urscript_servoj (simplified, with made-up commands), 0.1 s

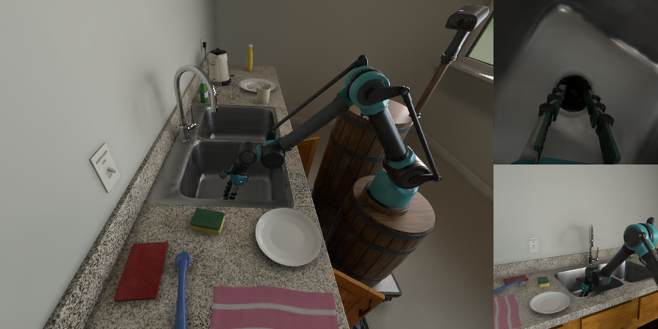R joints 91 42 137 7 71 158, 231 -790 743, 12 -32 -94, -94 -34 0, 41. Camera 920 -727 1519, -77 2 -64, -1 100 4
servoj([1.5847, 0.7285, 2.3876, 0.1293, 1.2458, 2.7608])
rq_move(165)

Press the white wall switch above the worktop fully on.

sync()
